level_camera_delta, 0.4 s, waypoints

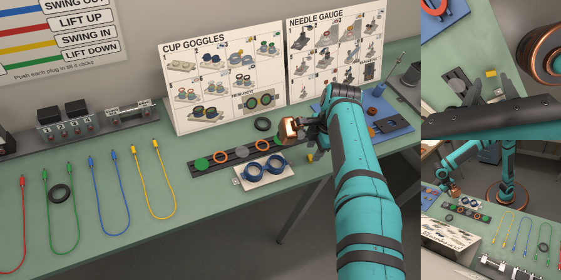R 347 769 538, 0 100 0, 12 0 -99, 42. Camera 821, 3 80 60, 100 -3 0

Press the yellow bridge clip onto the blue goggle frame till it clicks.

R502501500500501500500
